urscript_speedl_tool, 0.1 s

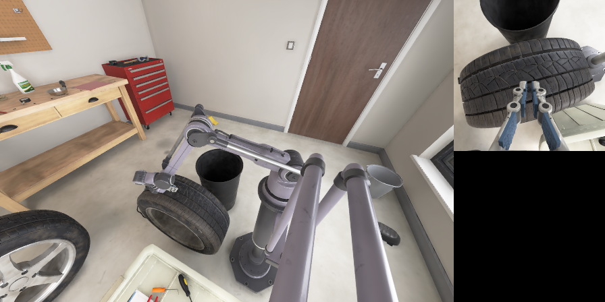R -289 681 496, 24 88 42, 76 10 -65, 8. Camera 1396, 0 64 76, 100 0 0

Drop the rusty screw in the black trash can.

speedl(in_tool([0.060, -0.041, 0.013, 0.01, -0.05, 0.12]), a=5)
rq_move(255)
